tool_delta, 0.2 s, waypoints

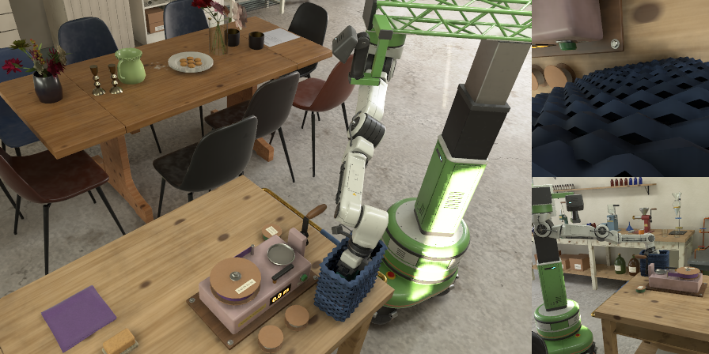R 280 1050 826, -23 96 -18, 62 28 73, 80. Camera 1966, 3 63 78, 100 -5 0

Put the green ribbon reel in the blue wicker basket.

R501500500
